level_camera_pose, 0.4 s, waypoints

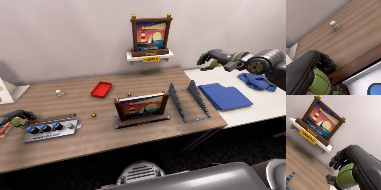R 317 277 463, -18 87 47, -30 -50 81, 20, tips 15 29 125, 21 65 126, 4 65 126, -12 65 122, -28 66 109. L -672 531 264, 7 100 7, 20 5 -98, 42, tips 15 -18 124, 21 -74 126, 4 -75 125, -12 -76 122, -28 -77 109. Base. Camera 553, 0 74 67, 100 0 0
R579569366482587547470450581020t500500500i500500500m500500500r500500500l500500500 L332633316507600507520505402042t500500500i500500500m500500500r500500500l500500500 B500500500

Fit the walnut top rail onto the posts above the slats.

L332635316507600507520505402030t500495500i500509499m500506500r500508500l500509500
